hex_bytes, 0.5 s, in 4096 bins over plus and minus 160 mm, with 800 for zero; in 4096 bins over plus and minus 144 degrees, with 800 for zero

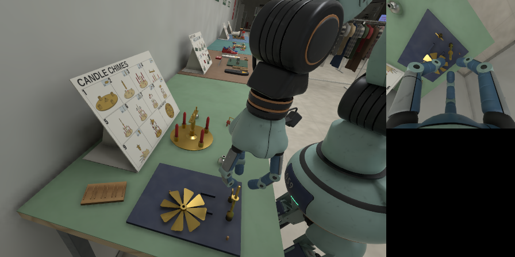R 118 267 245, -1 100 1, 0 1 -100, 26, tips 0 -21 147, 18 11 146, -18 11 146. Base. Camera 423, 4 55 84, 100 -8 0

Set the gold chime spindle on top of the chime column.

80681A8918007FB7F6D0C800800800800800800800800800800800800
